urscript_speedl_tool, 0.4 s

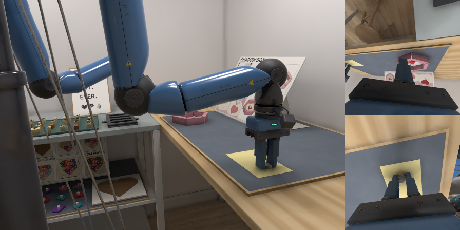R 228 282 617, 0 100 0, -96 0 -29, 23. L -82 203 1069, 57 82 -7, 13 0 99, 0. Base. Camera 307, -1 23 97, 100 4 0

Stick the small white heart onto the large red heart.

speedl(in_tool([-0.080, 0.001, -0.100, 0.01, 0.00, 0.18]), a=5) # right
rq_move(206) # right
speedl(in_tool([0.000, 0.000, 0.000, 0.00, 0.00, 0.00]), a=5) # left
rq_move(255) # left
set_base([0.000, 0.000, 0.000])
